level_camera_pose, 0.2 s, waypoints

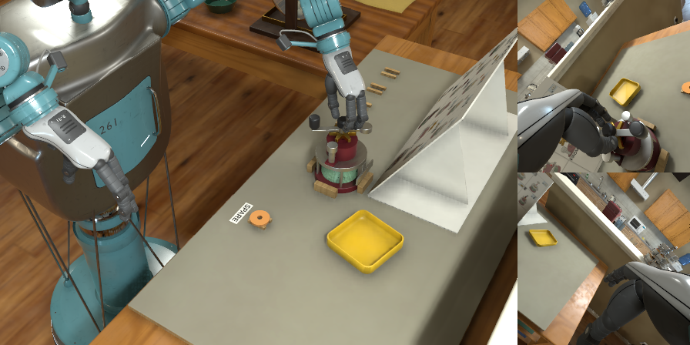R -247 629 641, 0 100 0, 83 0 -55, 96, tips 15 -12 123, 21 106 124, 4 106 125. L 141 779 983, 0 100 1, -53 0 85, 29, tips 15 -25 124, 24 -69 125, 7 -69 126. Base. Camera 944, -2 68 73, 100 3 0
R438657410500600500583500445096t500500500i500500500m500500500 L535695496500600501447500585029t500500500i500500500m500500500 B500500500

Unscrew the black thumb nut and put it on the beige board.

L536695496500600501484499599029t500499500
